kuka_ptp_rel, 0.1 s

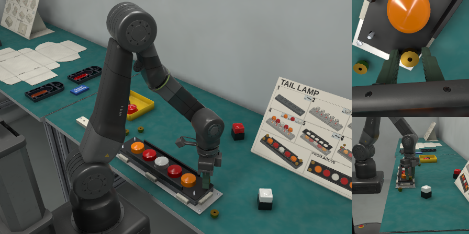R joints 21 29 112 0 39 -144, 368 -187 56, 0 0 -100, 84 55 0, 32. Torso joints 410. Base. Camera -335 -735 902, 60 58 -55, 69 -73 -2

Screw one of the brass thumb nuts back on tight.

GRIP(0.5)
